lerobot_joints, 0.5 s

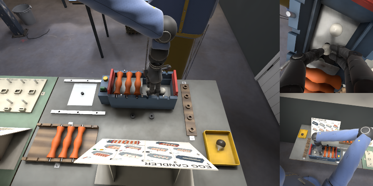R joints 107 15 -116 126 -69 3 161, 541 -13 896, 0 -10 -99, 81 59 -6, 15, tips 0 -18 175, 15 19 177, -15 20 178. Torso joints 692. Base. Camera 1013 112 1570, -52 -20 -83, -34 94 -2
{"j1.pos": 107.2, "j2.pos": 15.3, "j3.pos": -116.0, "j4.pos": 125.9, "j5.pos": -69.2, "j6.pos": 3.0, "j7.pos": 160.5, "grip.pos": 10, "thumb_x.pos": 0.0, "thumb_y.pos": -17.8, "thumb_z.pos": 174.9, "index_x.pos": 15.2, "index_y.pos": 18.9, "index_z.pos": 177.2, "middle_x.pos": -15.2, "middle_y.pos": 19.8, "middle_z.pos": 177.7, "t1.pos": 692.0, "forward.pos": 0.0, "left.pos": 0.0, "turn_left.pos": 0.0}

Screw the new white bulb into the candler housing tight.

{"j1.pos": 108.4, "j2.pos": 13.4, "j3.pos": -116.6, "j4.pos": 125.9, "j5.pos": -69.8, "j6.pos": 3.7, "j7.pos": 148.8, "grip.pos": 12, "thumb_x.pos": 0.0, "thumb_y.pos": -19.9, "thumb_z.pos": 175.1, "index_x.pos": 15.2, "index_y.pos": 20.5, "index_z.pos": 177.1, "middle_x.pos": -15.2, "middle_y.pos": 21.8, "middle_z.pos": 177.7, "t1.pos": 692.1, "forward.pos": 0.0, "left.pos": 0.0, "turn_left.pos": 0.0}
